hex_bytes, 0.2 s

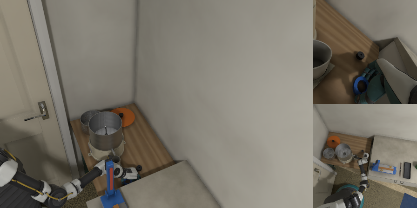R -45 1376 841, 3 100 1, 89 -3 46, 46, tips 14 -2 124, 22 60 123, 4 60 122, -13 75 121, -28 76 109. Base. Camera 1390, 5 67 74, 100 -8 0

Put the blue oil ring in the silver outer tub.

80580E77B800800800ABA800800800800800800800800800800800800800800800800800800
